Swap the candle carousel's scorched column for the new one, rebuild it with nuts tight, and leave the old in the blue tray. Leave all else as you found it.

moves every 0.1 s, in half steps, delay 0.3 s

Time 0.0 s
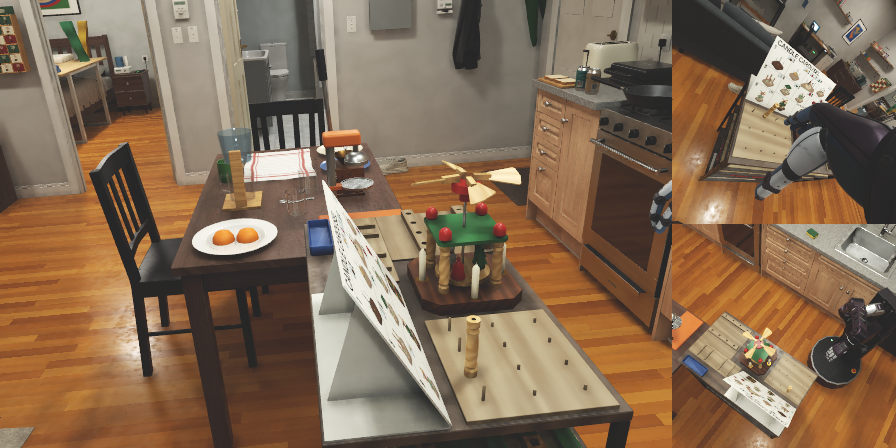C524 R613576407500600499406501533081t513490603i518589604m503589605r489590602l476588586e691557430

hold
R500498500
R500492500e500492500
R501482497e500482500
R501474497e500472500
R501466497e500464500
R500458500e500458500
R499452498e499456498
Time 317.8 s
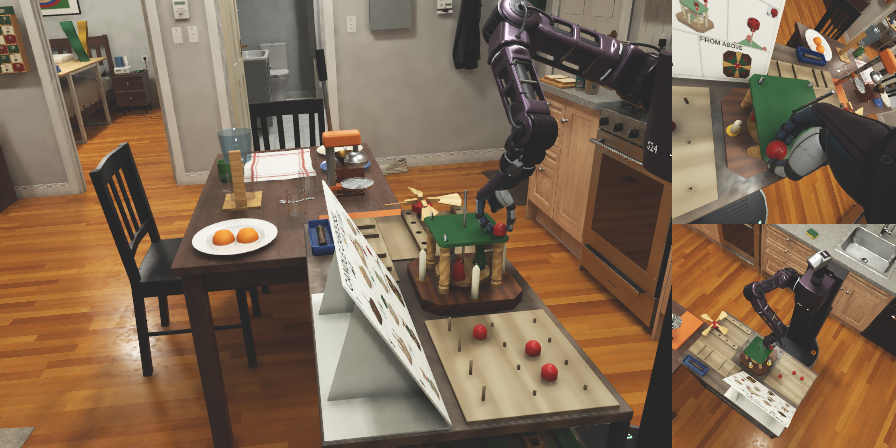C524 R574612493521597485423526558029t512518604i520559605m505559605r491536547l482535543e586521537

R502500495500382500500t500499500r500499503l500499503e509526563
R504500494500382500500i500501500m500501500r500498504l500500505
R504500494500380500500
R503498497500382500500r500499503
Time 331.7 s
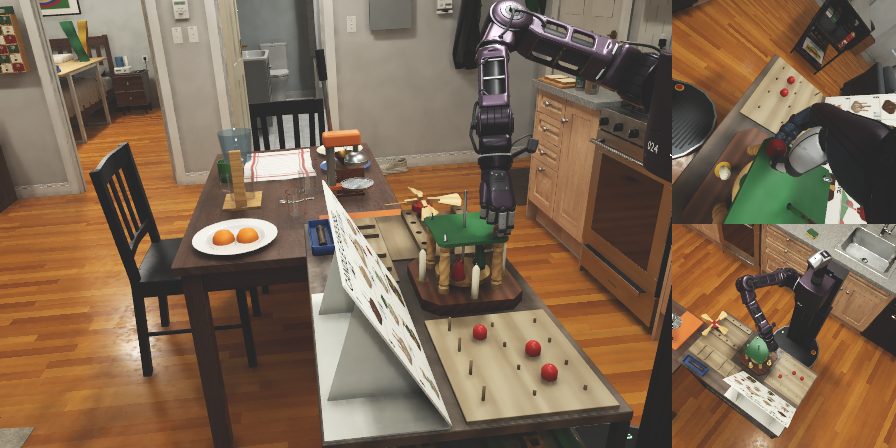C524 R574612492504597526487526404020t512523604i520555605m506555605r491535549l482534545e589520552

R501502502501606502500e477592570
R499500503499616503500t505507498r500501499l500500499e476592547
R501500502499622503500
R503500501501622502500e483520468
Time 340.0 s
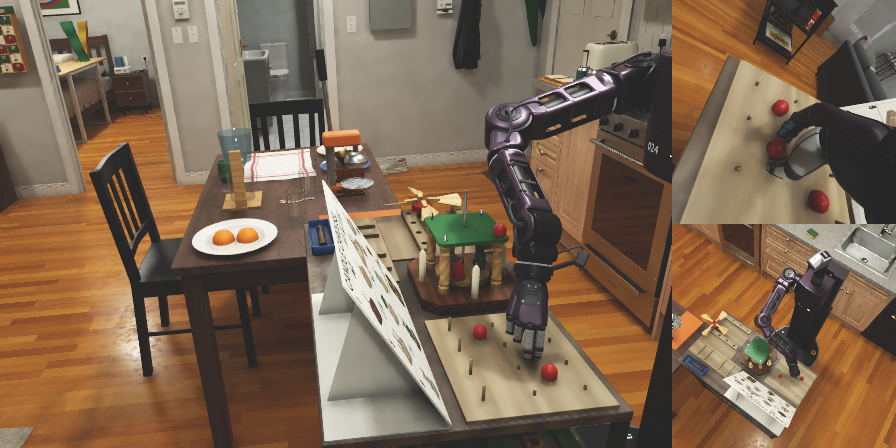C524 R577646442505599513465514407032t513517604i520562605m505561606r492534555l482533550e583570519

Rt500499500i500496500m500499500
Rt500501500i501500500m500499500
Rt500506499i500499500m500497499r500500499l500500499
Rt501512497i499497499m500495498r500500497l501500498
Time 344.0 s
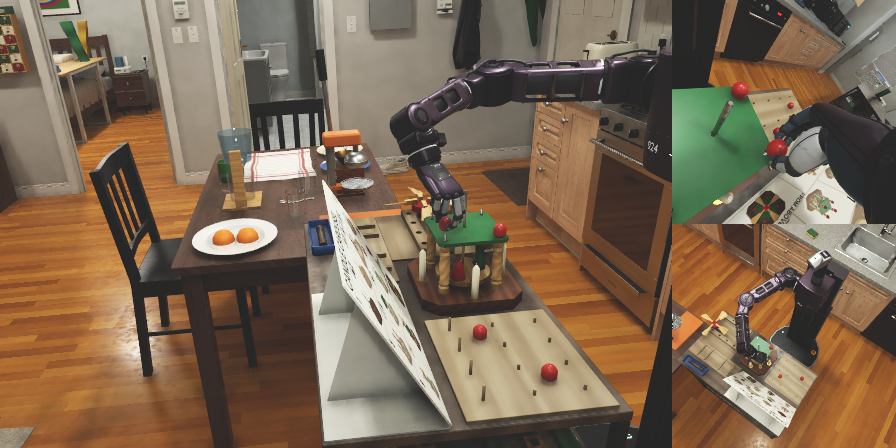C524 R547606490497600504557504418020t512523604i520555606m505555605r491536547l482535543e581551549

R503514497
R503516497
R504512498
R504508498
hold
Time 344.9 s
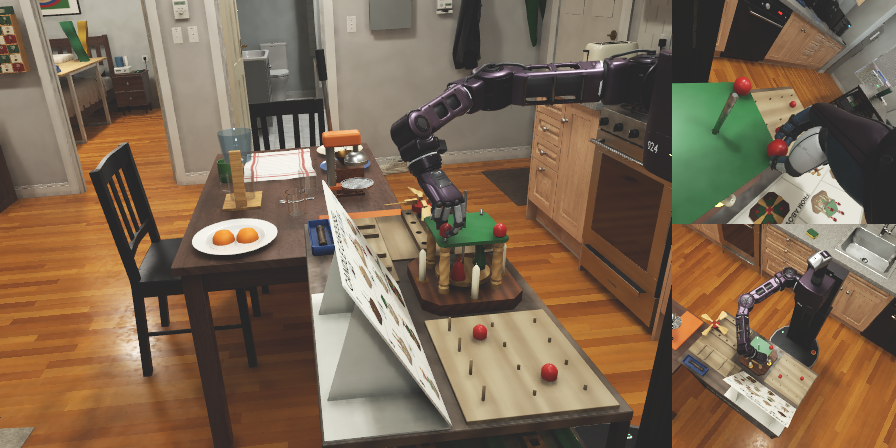C524 R547610490498600504557504418019t512523604i520555606m505555605r491536547l482535543e581553548

R501508497
hold
hold
R503498497
Rt501511497i500496498m500494498
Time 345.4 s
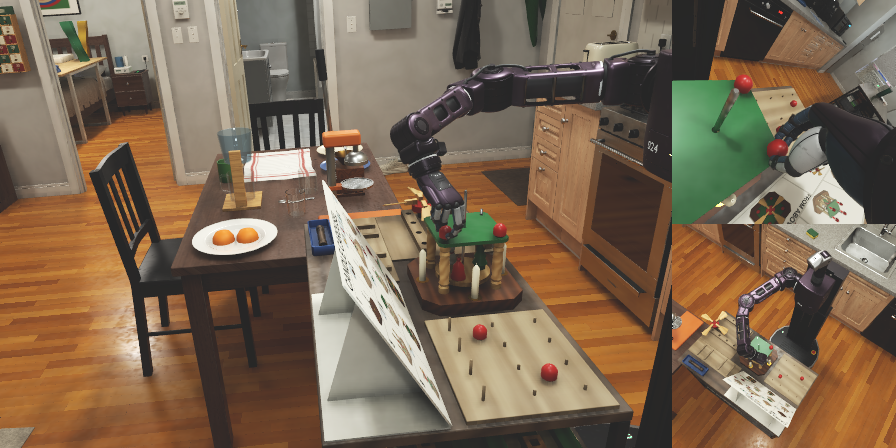C524 R547611490498600504557504418019t512523604i520555606m505554605r491536547l482535543e581554548

Rt500505499i500498499m500497499
Rt500501500i500501500m500501500
Rt500498500i500503501m500503500
Rt500496500i500505501m500505500
Rt500494500i500507500m500507500r500500501l500500501
Rr501497503l500500503
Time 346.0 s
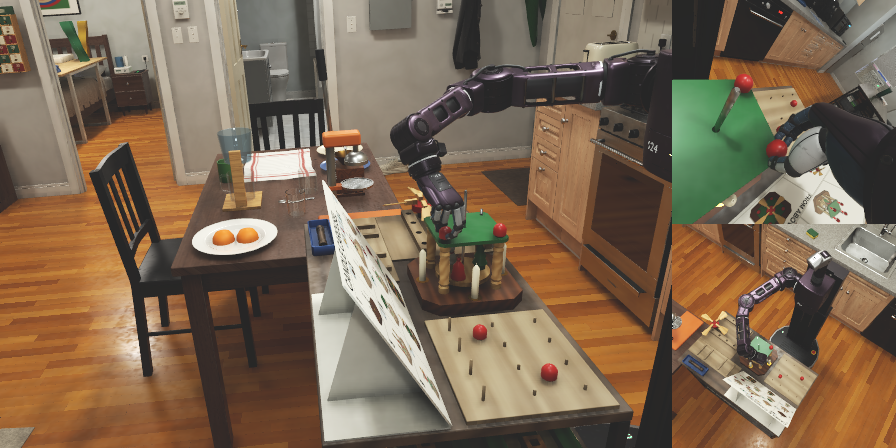C524 R547611490498600504557504418021t513521605i520555605m505555605r491536547l482535543e581554548

Rt500498500r500498505l500499503
Rr500499503l501498505
R502498499503492501500r500500502
R504498498506476504500r500501503l500500502e495486476
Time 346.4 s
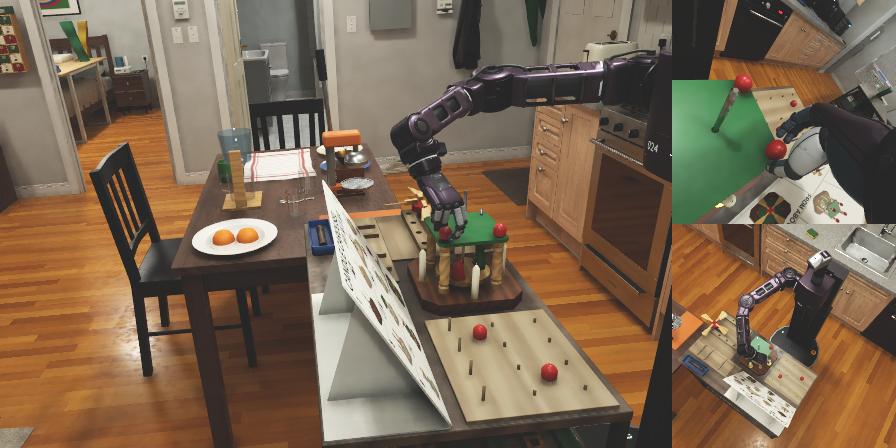C524 R547611490497600504557504418034t513516605i520562605m505561605r492534549l482535545e581554548

R505498496511450511500l500500501
R505498496516422517500r500501503l500500501
R507500497515404522500r500500502e495428420
R506498500512398523500e502424430
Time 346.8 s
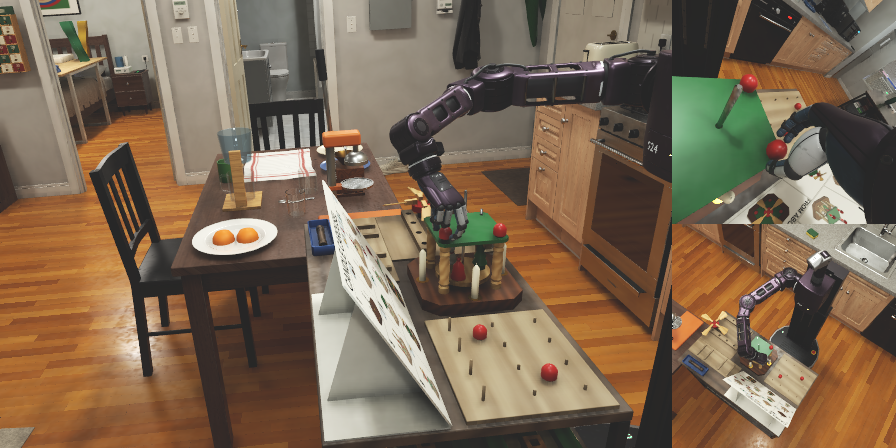C524 R547611490495600506565508425034t513516605i520562605m505562605r492534553l482533548e581553546

R506498504507396517500e507438439
R504500505503396507500l500500501e509454438
R502500504503404501500e512464443
R501500502502420499500e509476459
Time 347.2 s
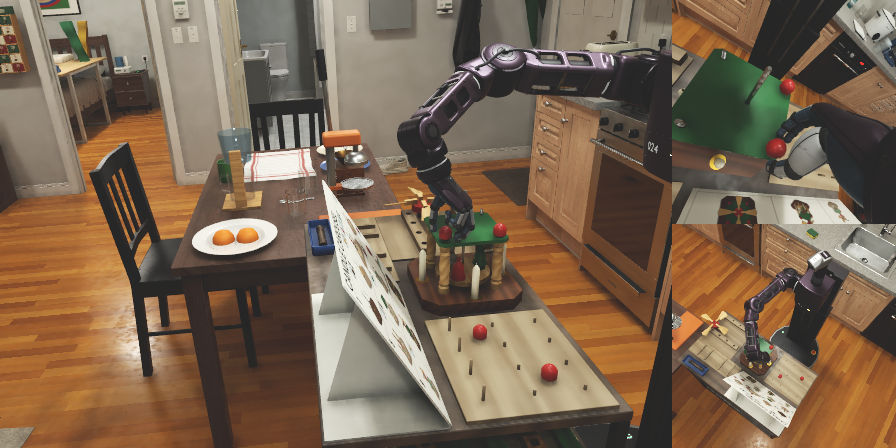C524 R547611490476597504595524481034t513516605i520562605m505562605r492534555l482533549e580542533

R502498499502446499500
R502498499500474500500
hold
R502500499
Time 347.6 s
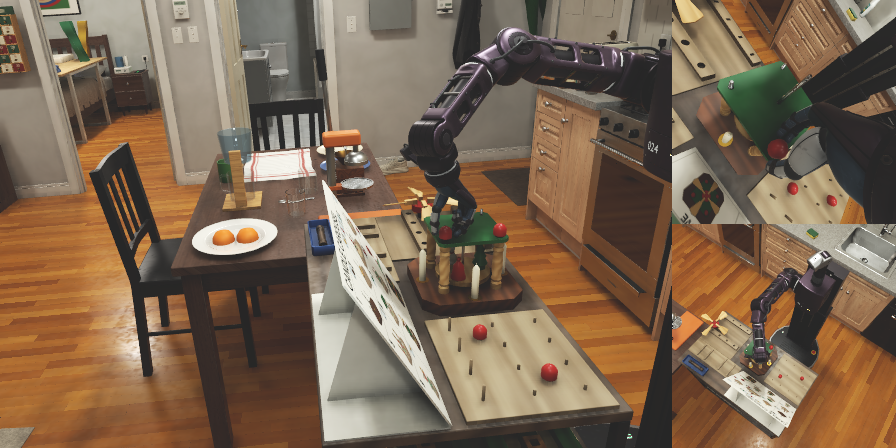C524 R547611490476597489588526541034t513516605i520562605m505562605r492534555l482533550e582534522

R504500498500500500500
Rt500506500i500495500m500495500
hold
Ri500495500m500495500
Rt500505500i500495500m500495500
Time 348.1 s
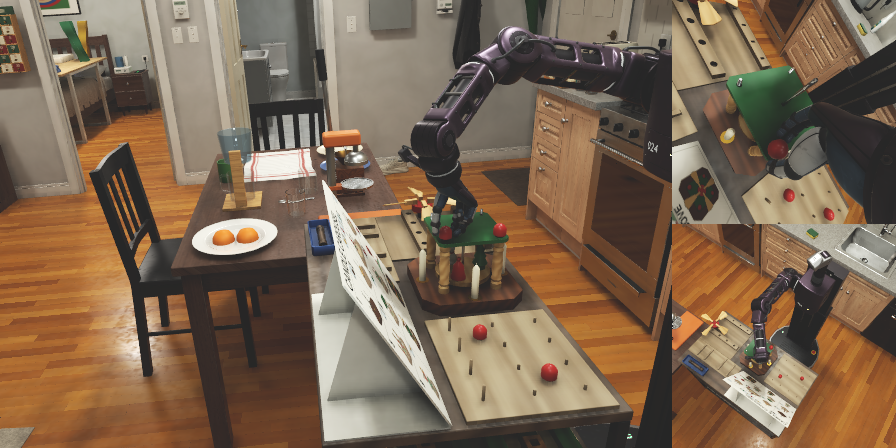C524 R547611490477597488585526546034t513516605i520562605m505562605r492534555l482533550e582534522

Rt500500499i500495500m500495500
Ri500495500m500500499
Rt500505499i499499499m500498499
Rt501511498i499498499m500497499r500500498l501500498
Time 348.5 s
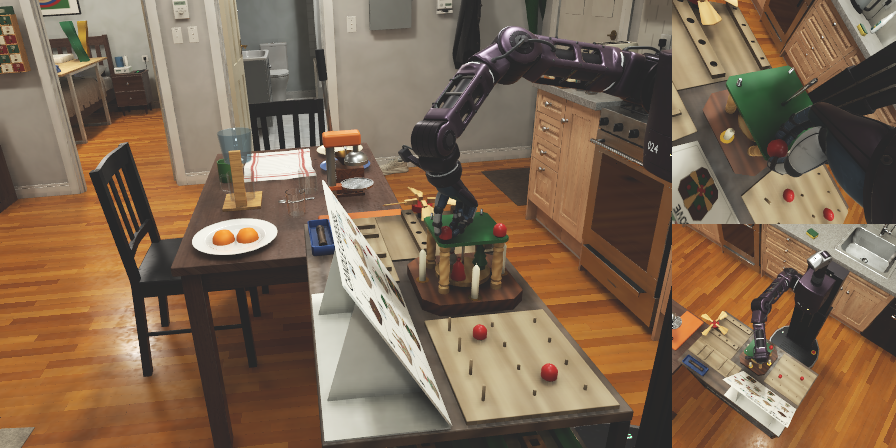C524 R547611490477597487585526546024t513521605i520557605m505557605r492534555l482533550e582534522

Rt501511498i499498499m500496499
Ri499496499r500500497
R503500497500504500500l501500498
R503500497500524500500t501508498r500500498
R503500497500548500500r500500498l500500498
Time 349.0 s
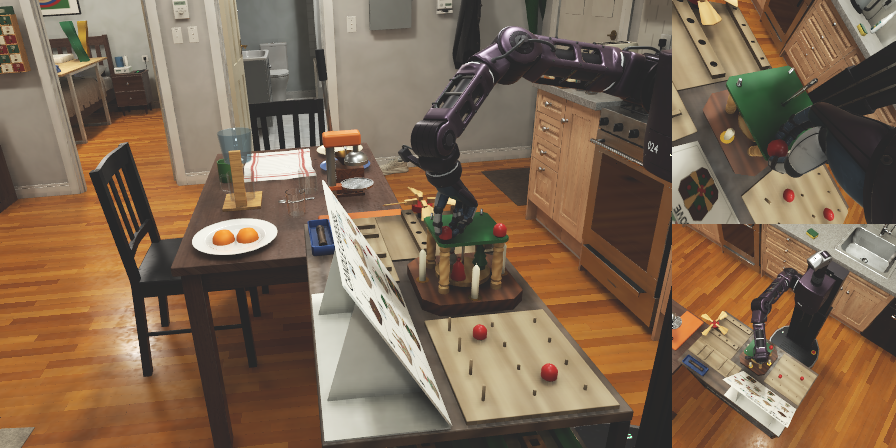C524 R547611490477597488585526546021t513522604i520556605m505556605r492534554l482533549e582534522

R504500494500582500500t500510498m500495498r500500498l500500498e493524535
R503500492499610503500t500508498i500496499r500500498e490532560
R501500493499624503500t500509498r500500498l500500498e491530568
R500500494498626501500t500510498i499495499r500500498
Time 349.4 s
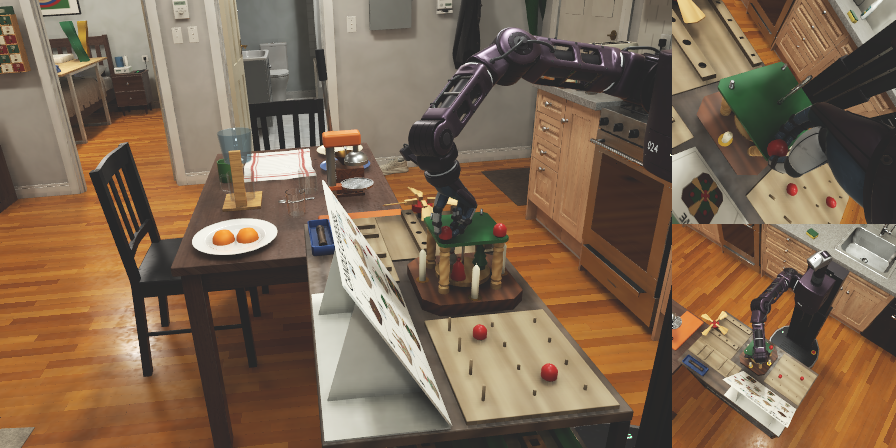C524 R547611490476597491591526532021t513522604i520556605m505556605r492534552l483533547e582534522

R500500494498628501500t501511497m499494498r500501498l500501498e501508566
R498500494498628501500t501512497e504506568
R498500494498626501500i499495498
R497500497498628501500r500501499l500501499e511480549
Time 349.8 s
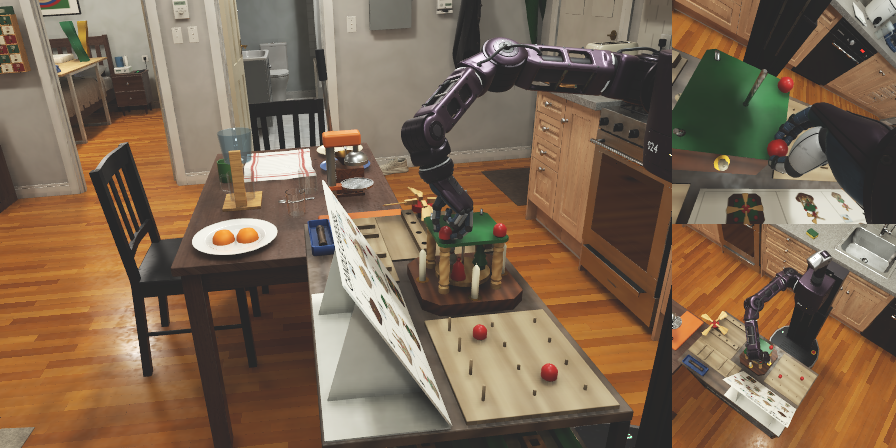C524 R547611490476596512586526456021t512522604i520555605m506556605r492534549l482533545e580539534

R497500497498626501500
R497500497498626501500
R497500499497618499500e516422470
R498500501497608499500
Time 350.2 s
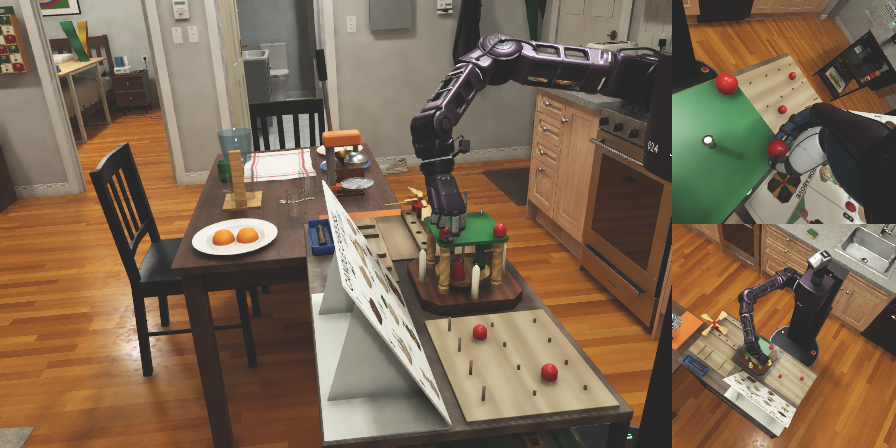C524 R547611490491596525531527409020t512523604i520555605m505556605r492535548l482534543e582537546

R498500501500600500500e517434441
R499500503500594500500t502510497i499496499r499501499e512460456
R499500503500590500500t502511497e506482472
R502500504500598500500i499495499e501496482
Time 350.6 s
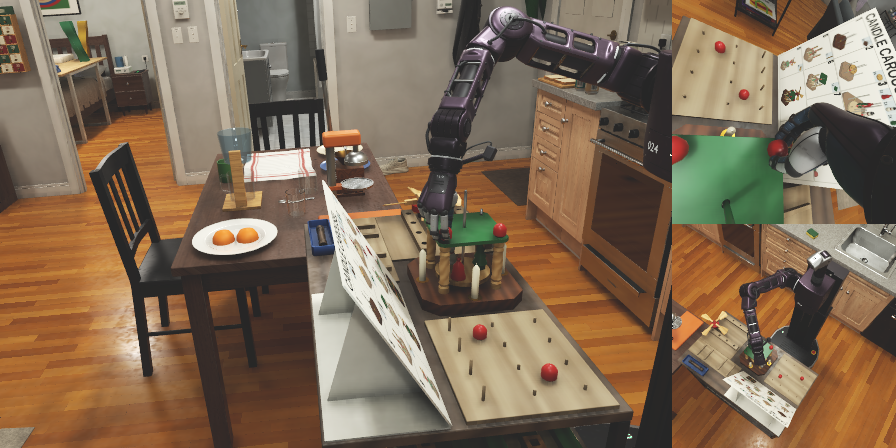C524 R547611490513597522452526416020t512523604i520555605m505556605r492535547l482535543e585524542

R502500504501614502500e492516497
R502502504499624503500e483542511
R503500503499628503500e476562516
R503500503498628501500e478560500
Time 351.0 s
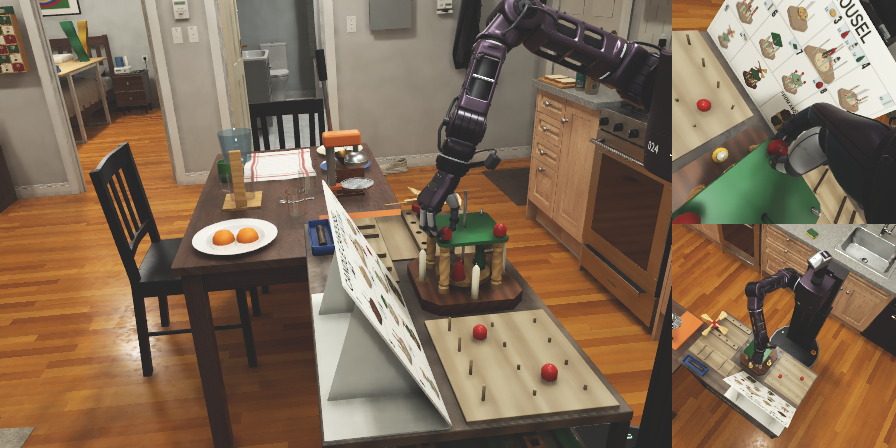C524 R547611490525596510411527462020t512523604i520555605m505556605r491536547l482535543e587518535

R503500503500630500500
R507502501500628500500e494516453
R509500501500626500500
R508502499499628498500e497514450
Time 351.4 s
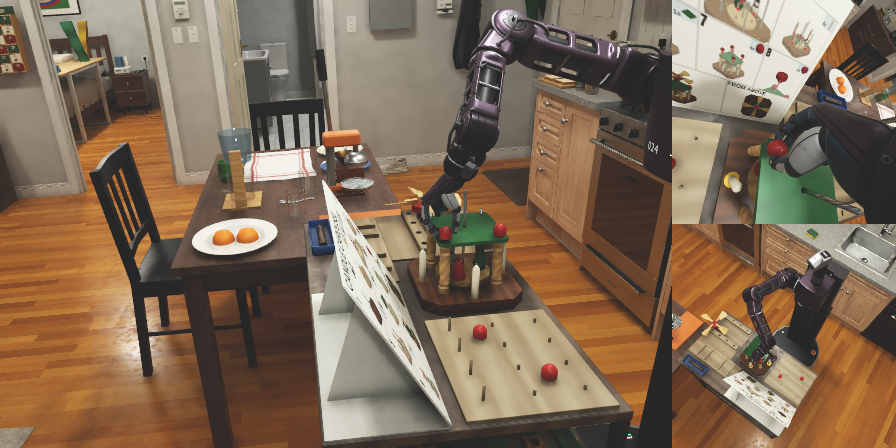C524 R547611491523597488413526542020t512523604i520555605m505556605r491536547l482535543e583528537

R508502499499628498500e500510452
R507500497500614500500e501508461
R509502496502594499500e510488446
R505502496500562500500e516476444
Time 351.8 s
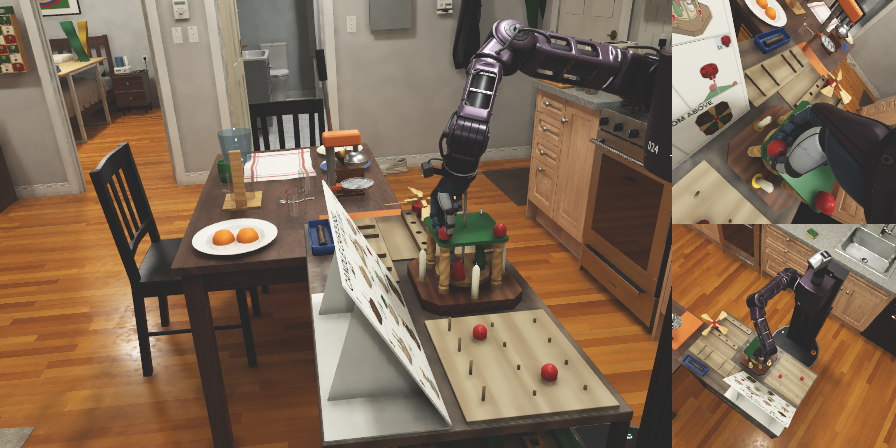C524 R547611491503596474489526596020t512523604i520554605m504555605r491536547l482535543e582531528

R503500497500530500500
R503500497498508501500
hold
hold
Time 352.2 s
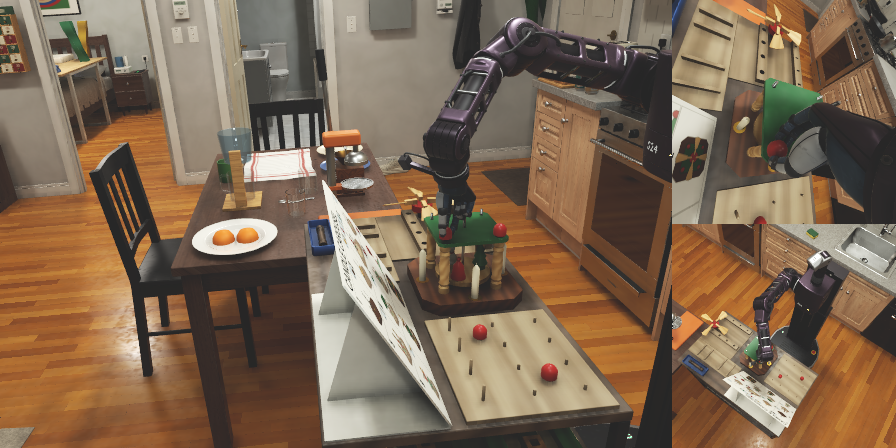C524 R547611491487597478550525583020t512522604i520554605m504555605r491536547l482535543e584529518

R501500497500484500500t501508498i499497499m500496499
R501502497500462500500t500502500i500499500m500499500e496502512
R499500498500428500500t500499500i500501500m500501500e493502526
R497500499500400500500t499496500i500503500m500504500
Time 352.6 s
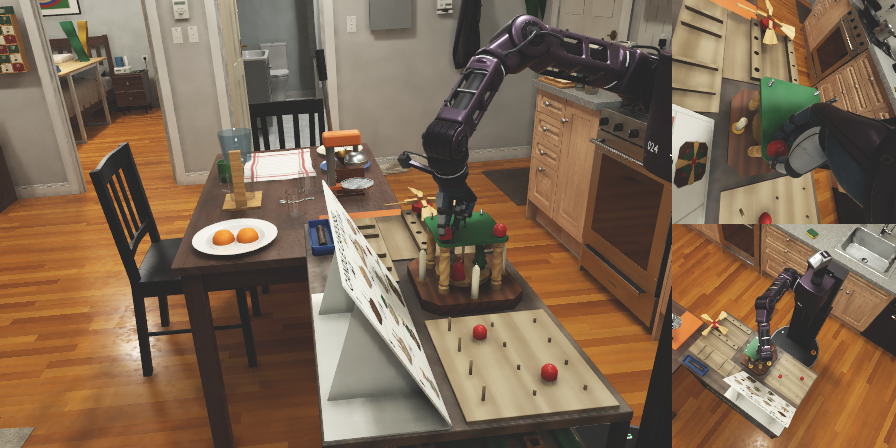C524 R547611491485597478554526580020t512523604i520554605m504555605r491536547l482535543e585528517

R497502499500384500500t499495500i500506500m500506500e498490538
R499500498500380500500t499495500i500506500m500506500r500500501l500499501e495498552
R498498496500382500500m501504500r500498505l500498505e493506563
R498498496500384500500t500499500r501497505l500499503e493518572
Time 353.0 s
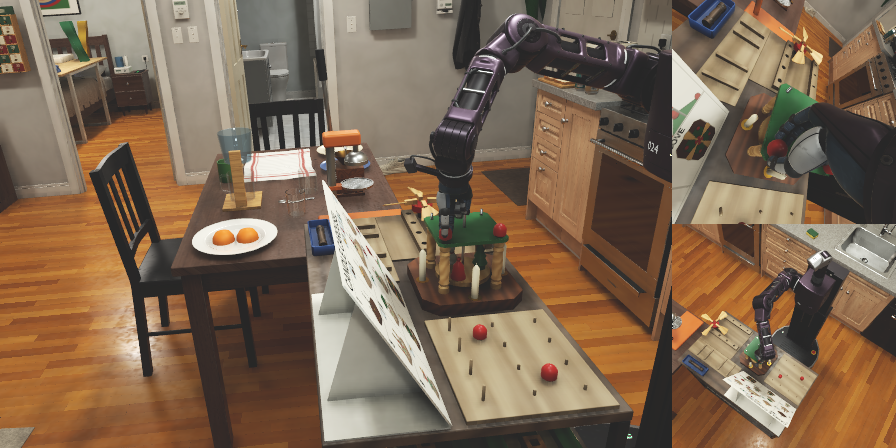C524 R547611491496597474514526595023t513521604i520556605m504557605r491536547l482535543e584528521

R498498494500384500500r500498506l501499505e494528576
R498498494500384500500
R500498494500382500500r500501503l501499503
R502498495500382500500r500500502e506508552
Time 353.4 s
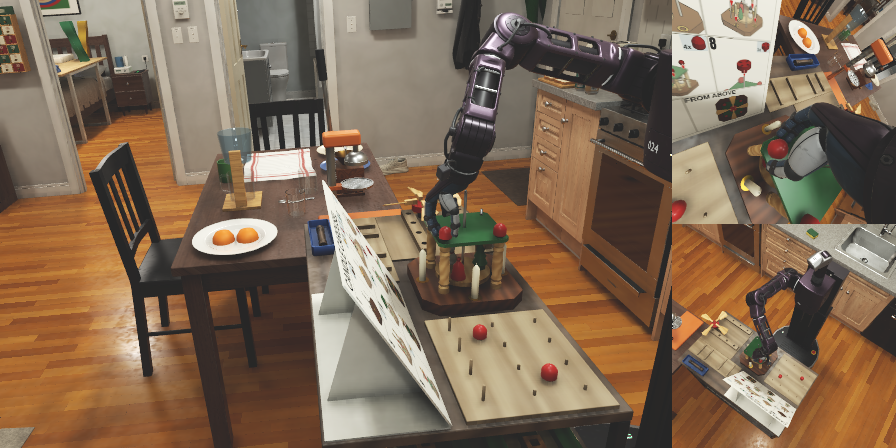C524 R547611491517596480438526574034t512516604i520562605m505562605r491534550l481533546e583529533

R504500494500382500500l500500501
R504500494500382500500r500500501e506514541
R504500494500382500500
R504498494500382500500
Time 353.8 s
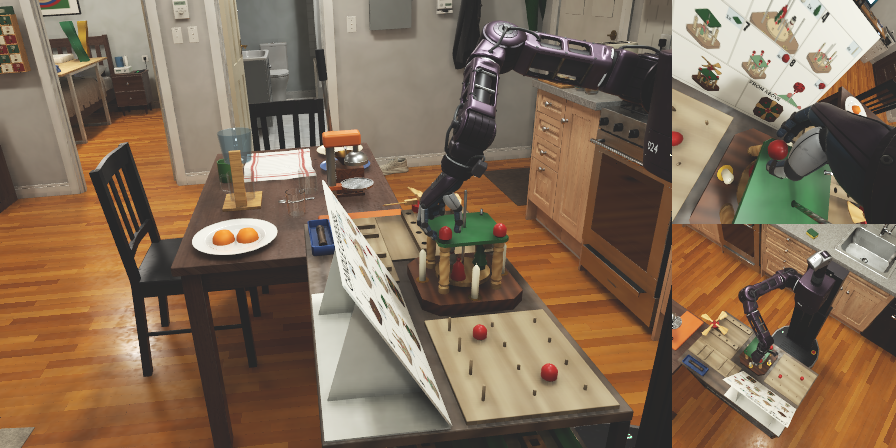C524 R547611490526596496405527515033t512517604i520562605m505563605r492534554l482533549e583532546

R505500496500382500500
R505500496500382500500
R505500496500382500500
R506500498502380499500e492544480
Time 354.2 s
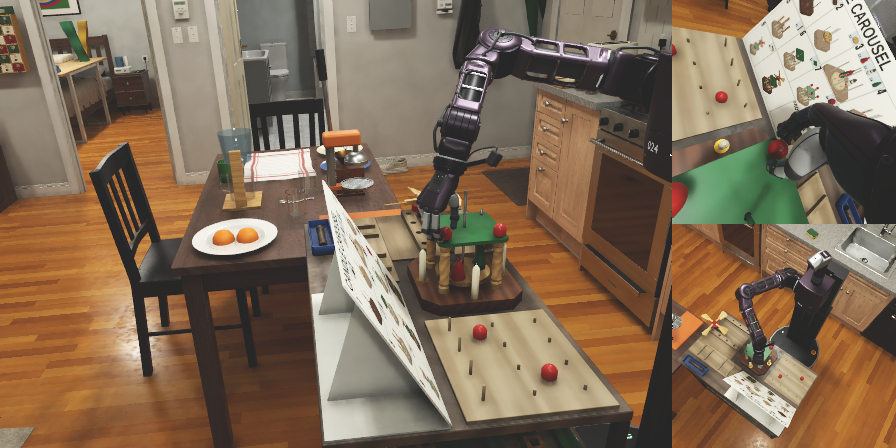C524 R547611490519596519432526432033t513517604i520562605m505563605r492534556l482533550e584537553

R508500499502380499500e490528465
R508500499500380500500e487514451
R506500500500380500500
R504500500500380500500
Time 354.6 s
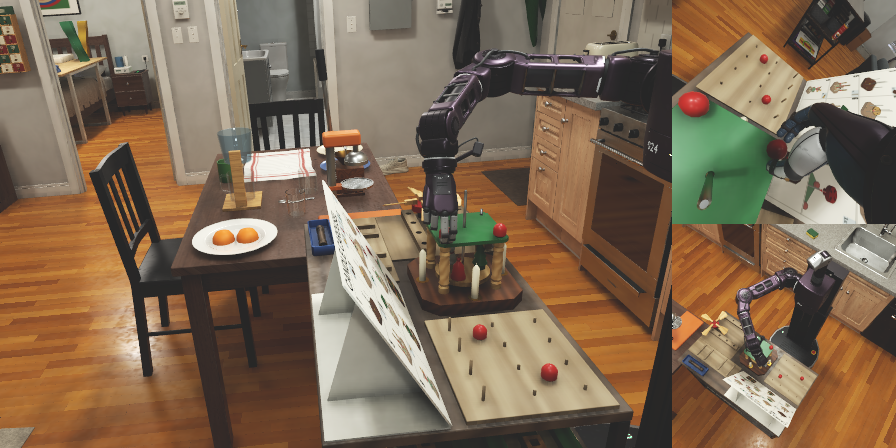C524 R547611490502597526493526404033t513517604i520562605m505563605r492534556l482533550e582547552

R505500502503380501500
R503498503503382501500e500422414
R503496503503382501500e507410406
R502496504500384500500e513432415
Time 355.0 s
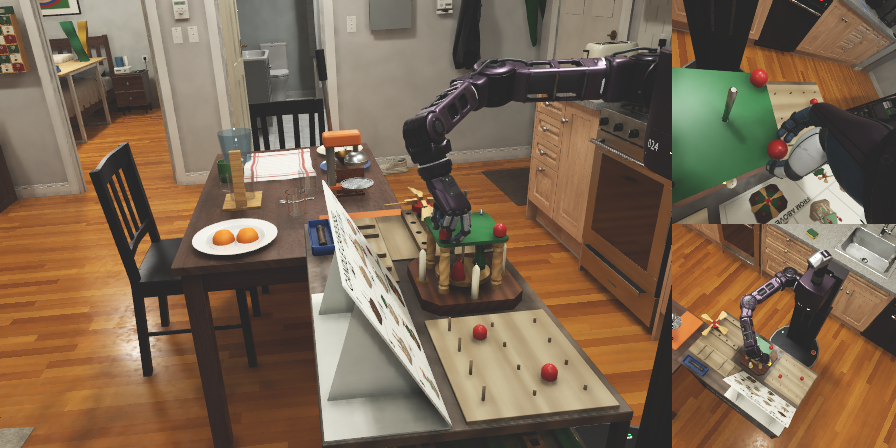C524 R547611490481597516574525438033t513517604i520562605m505563605r492534556l482533550e580551542

R502496504502400499500e513458443
R500498504502422499500e509476464
R501500502500454500500
R502500499500482500500
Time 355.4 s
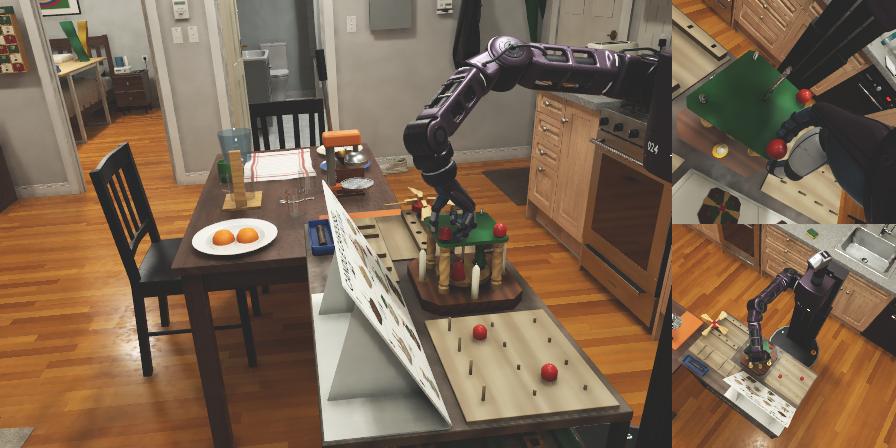C524 R547611490474597499597526503033t513517604i520562605m505563605r492534556l482533550e581537526

hold
hold
hold
Rt500505500i500496500m500496500
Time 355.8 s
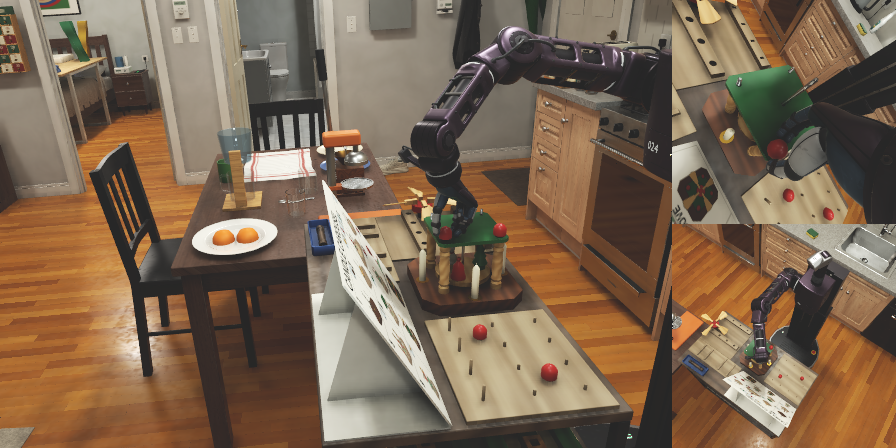C524 R547611490477597487585526546033t513517604i520562605m505563605r492534556l482533550e582534522

hold
Ri500496500m500496500
Rt500504500i500496500m500496500
Ri500496500m500496500
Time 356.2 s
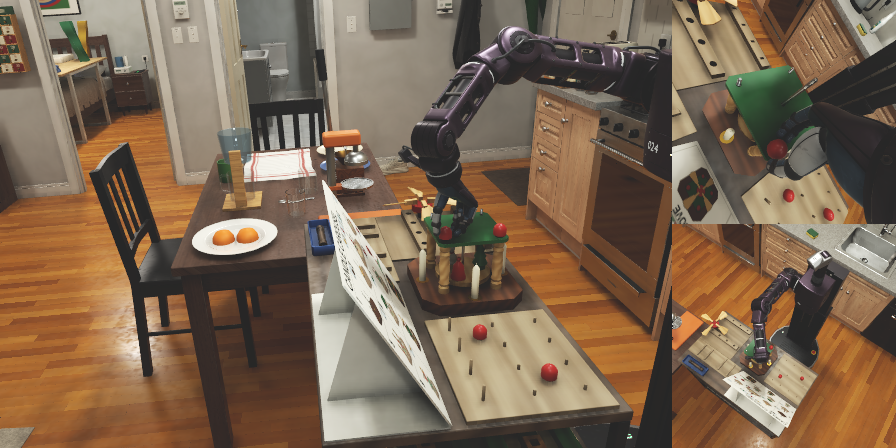C524 R547611490477597488585526546032t513517604i520561605m505562605r492534556l482533550e582534521

Rt500499500i500496500m500496500
Ri500501500m500495500
Rt500504499i500499499m500499499
Rt501510498i499497499m500498499r500500498l500500499
Rm500498498l501500498
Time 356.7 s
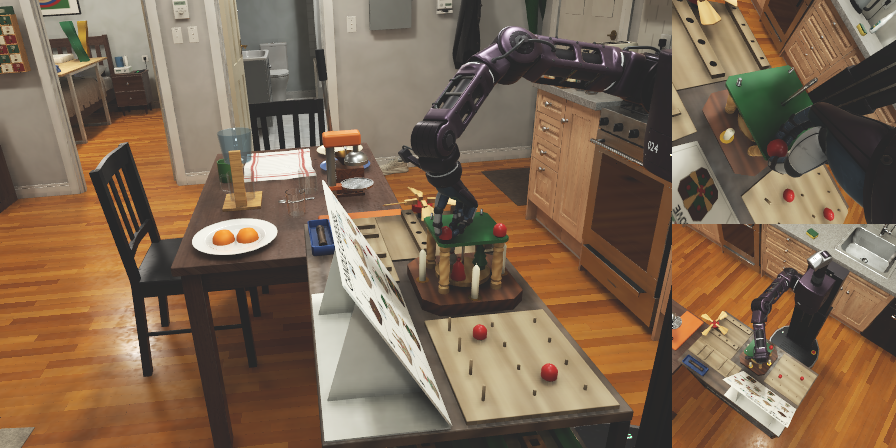C524 R547611490477597488585526546023t513521605i520556605m505556605r492534556l482533550e582534521

Rt500507499r500500497
Rm500496499l501500498
R504500498500512500500t500507498i500496499r500500498l500500498
R503500497500534500500t501508498r500500498l500500498
R502500495500566500500t501509498i500496499m500496499r500500498l500500498e493522525
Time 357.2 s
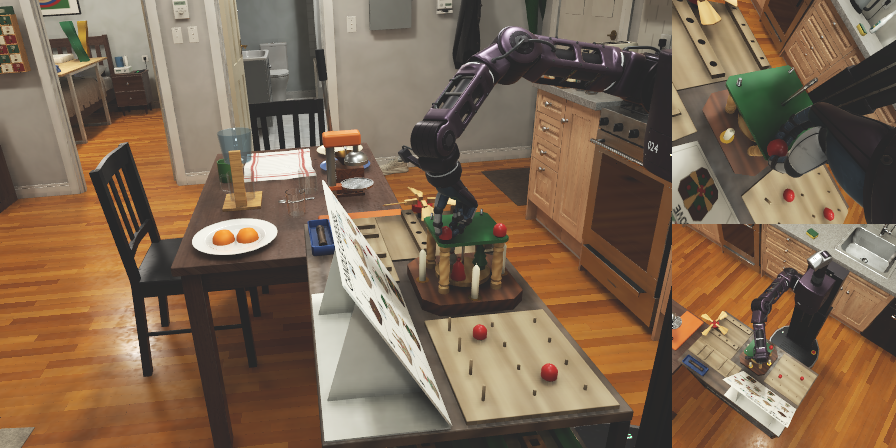C524 R547611490477597488585526546021t513523604i520556605m505556605r492534554l482533549e582534521

R501500493499598503500r500500498e490532549
R501500493499618503500m499495498r500500498l500501498e490534565
R501502493498624501500t501510498i499495499m499494498r500500498e495524567
R500502494498628501500t501511497r500501498
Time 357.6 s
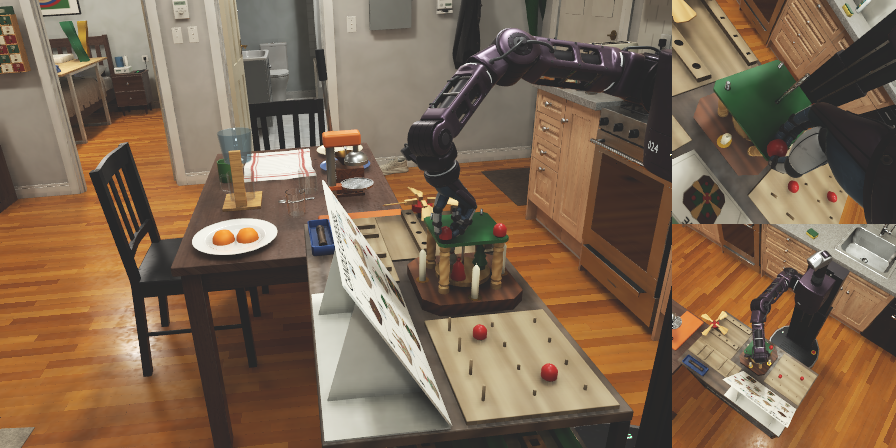C524 R547611490476597491591526533020t512523604i520555605m506556605r492534551l482533546e582535523

R498500494500626500500i499495499l500501499e506506569
R498500494498626501500t501512497l500501499
R497500497498628501500r500501499
R497500497498628501500e513470542
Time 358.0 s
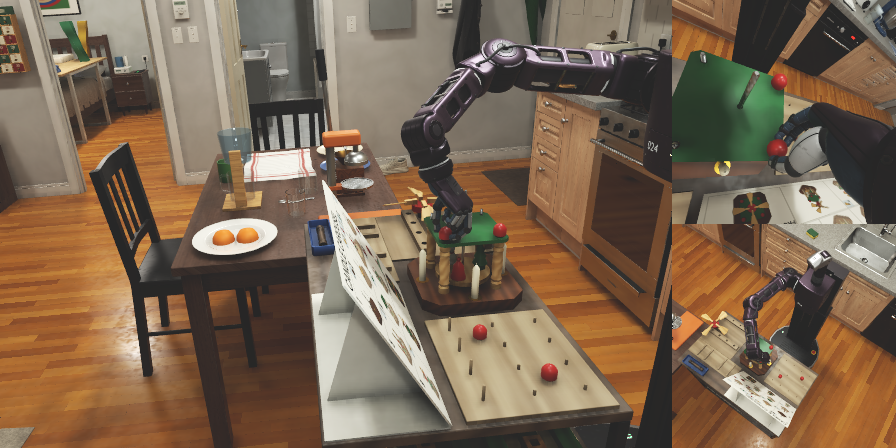C524 R547611490478596515580526447020t512523604i520554605m505555605r492534549l482534544e580540536

R497502497498628501500
R497502499498620501500e515434490
R498502501500614500500
R498502501500606500500t502511497r499501499
